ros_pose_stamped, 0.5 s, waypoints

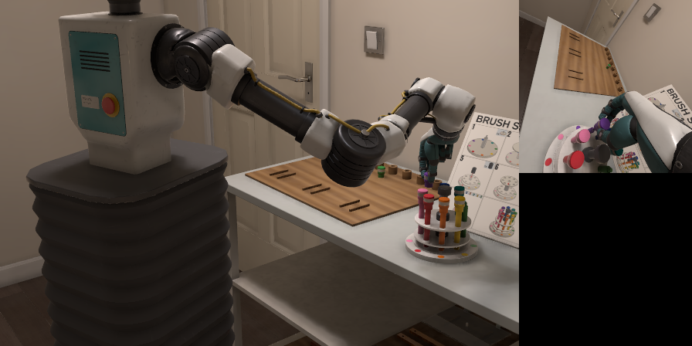R 469 -471 172, 3 3 -100, 82 57 4, 14, tips 15 34 124, 24 62 125, 6 62 125, -10 43 56, -22 41 51. Base. Camera -965 -1001 691, 77 55 -32, 57 -82 -3
pose: {position: {x: 0.4689, y: -0.4705, z: 0.1717}, orientation: {x: 0.464, y: 0.886, z: 0.019, w: 0.005}}
gripper: {position: 0.0139}
thumb: {thumb_x: 0.0147, thumb_y: 0.0336, thumb_z: 0.1240}
index: {index_x: 0.0236, index_y: 0.0625, index_z: 0.1252}
middle: {middle_x: 0.0059, middle_y: 0.0624, middle_z: 0.1247}
ring: {ring_x: -0.0099, ring_y: 0.0427, ring_z: 0.0558}
little: {little_x: -0.0217, little_y: 0.0414, little_z: 0.0510}
base: {forward: 0.0000, left: 0.0000, turn_left: 0.000}

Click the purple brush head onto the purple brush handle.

pose: {position: {x: 0.4695, y: -0.4708, z: 0.1681}, orientation: {x: 0.465, y: 0.885, z: 0.018, w: 0.009}}
gripper: {position: 0.0002}
thumb: {thumb_x: 0.0172, thumb_y: 0.0595, thumb_z: 0.1131}
index: {index_x: 0.0220, index_y: 0.0487, index_z: 0.1204}
middle: {middle_x: 0.0056, middle_y: 0.0498, middle_z: 0.1191}
ring: {ring_x: -0.0100, ring_y: 0.0429, ring_z: 0.0554}
little: {little_x: -0.0210, little_y: 0.0406, little_z: 0.0517}
base: {forward: 0.0001, left: 0.0001, turn_left: 0.000}
